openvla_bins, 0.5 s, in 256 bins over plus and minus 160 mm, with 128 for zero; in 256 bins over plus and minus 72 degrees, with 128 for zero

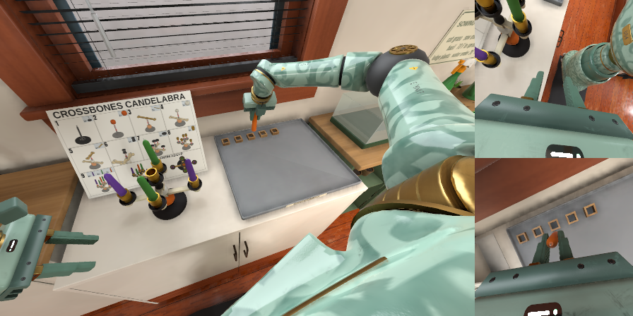R 71 -166 703, -6 34 94, 99 -10 9, 17. L -293 186 341, 53 40 75, 37 69 -62, 40. Base. Head -37 48. Camera 550, 0 -67 -74

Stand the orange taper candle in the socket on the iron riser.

60 157 65 127 128 128 28 128 128 127 128 128 128 93 128 128 128 128 128
